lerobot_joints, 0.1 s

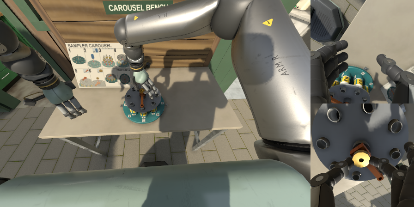R joints 117 -3 -115 80 -70 31 -67, 534 52 152, -1 -3 -100, -51 -86 3, 24, tips 0 -23 144, 23 78 145, 0 19 146, -23 78 144. L joints 144 62 -131 128 -83 22 1, 406 339 192, 0 1 -100, 84 55 0, 52, tips 0 36 145, 23 -34 147, 0 -34 146, -23 -34 146. Torso joints 720. Base. Camera 127 -1 586, 58 -4 -81, -6 -100 0
{"right_j1.pos": 116.6, "right_j2.pos": -3.5, "right_j3.pos": -115.1, "right_j4.pos": 80.0, "right_j5.pos": -70.0, "right_j6.pos": 31.1, "right_j7.pos": -67.0, "right_grip.pos": 19, "right_thumb_x.pos": 0.0, "right_thumb_y.pos": -23.3, "right_thumb_z.pos": 144.5, "right_index_x.pos": 23.0, "right_index_y.pos": 78.4, "right_index_z.pos": 144.7, "right_middle_x.pos": 0.0, "right_middle_y.pos": 18.8, "right_middle_z.pos": 146.3, "right_ring_x.pos": -23.0, "right_ring_y.pos": 78.1, "right_ring_z.pos": 144.4, "left_j1.pos": 143.8, "left_j2.pos": 62.4, "left_j3.pos": -131.3, "left_j4.pos": 127.8, "left_j5.pos": -83.3, "left_j6.pos": 22.2, "left_j7.pos": 1.3, "left_grip.pos": 41, "left_thumb_x.pos": 0.0, "left_thumb_y.pos": 35.7, "left_thumb_z.pos": 145.1, "left_index_x.pos": 23.0, "left_index_y.pos": -33.6, "left_index_z.pos": 146.6, "left_middle_x.pos": 0.0, "left_middle_y.pos": -33.5, "left_middle_z.pos": 146.3, "left_ring_x.pos": -23.0, "left_ring_y.pos": -33.6, "left_ring_z.pos": 146.4, "t1.pos": 719.7, "forward.pos": 0.0, "left.pos": 0.0, "turn_left.pos": 0.0}

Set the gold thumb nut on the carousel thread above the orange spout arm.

{"right_j1.pos": 116.1, "right_j2.pos": -2.9, "right_j3.pos": -115.0, "right_j4.pos": 79.6, "right_j5.pos": -70.1, "right_j6.pos": 31.5, "right_j7.pos": -40.3, "right_grip.pos": 8, "right_thumb_x.pos": 0.0, "right_thumb_y.pos": -11.3, "right_thumb_z.pos": 140.5, "right_index_x.pos": 23.0, "right_index_y.pos": 78.5, "right_index_z.pos": 144.5, "right_middle_x.pos": 0.0, "right_middle_y.pos": 1.8, "right_middle_z.pos": 140.3, "right_ring_x.pos": -23.0, "right_ring_y.pos": 77.8, "right_ring_z.pos": 144.4, "left_j1.pos": 143.7, "left_j2.pos": 62.3, "left_j3.pos": -131.3, "left_j4.pos": 127.9, "left_j5.pos": -83.3, "left_j6.pos": 22.2, "left_j7.pos": 1.4, "left_grip.pos": 41, "left_thumb_x.pos": 0.0, "left_thumb_y.pos": 36.7, "left_thumb_z.pos": 145.2, "left_index_x.pos": 23.0, "left_index_y.pos": -33.7, "left_index_z.pos": 146.5, "left_middle_x.pos": 0.0, "left_middle_y.pos": -34.0, "left_middle_z.pos": 146.7, "left_ring_x.pos": -23.0, "left_ring_y.pos": -33.7, "left_ring_z.pos": 146.5, "t1.pos": 720.1, "forward.pos": 0.1, "left.pos": -0.2, "turn_left.pos": 0.0}
